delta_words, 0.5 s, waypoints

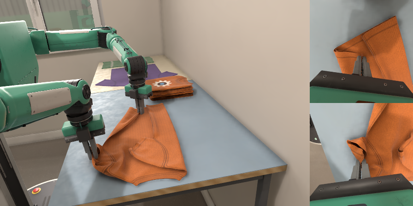R -228 396 551, 5 100 2, 97 -6 22, 4. L -99 410 868, -1 100 0, 88 1 -48, 3. Base. Camera 428, -4 40 92, 100 9 0

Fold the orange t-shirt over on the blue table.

R right 0 tipaway 0 close 1 L left 4 up 14 away 1 ccw 2 tipright 2 close 3
